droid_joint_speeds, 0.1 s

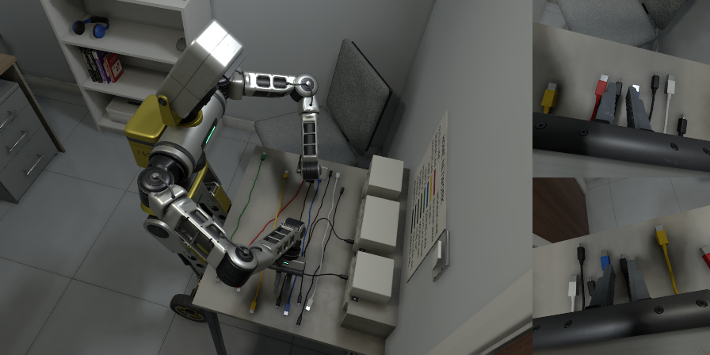R joints 81 28 -117 94 -115 98 -17, 416 -251 56, 2 -64 -77, -100 -3 -1, 20. L joints 81 29 -117 95 -114 98 -15, 406 256 56, -1 64 -77, 100 1 0, 16. Torso joints 425. Base. Camera 502 -746 1285, -17 59 -79, 96 29 1

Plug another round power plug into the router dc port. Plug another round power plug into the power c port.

[-0.14, -0.01, -0.04, -0.23, 0.02, -0.11, -0.10, 0.82, -0.13, 0.02, -0.07, -0.13, -0.13, -0.16, -0.04, 0.86, 0.000, 0.000, 0.000, 0.00]
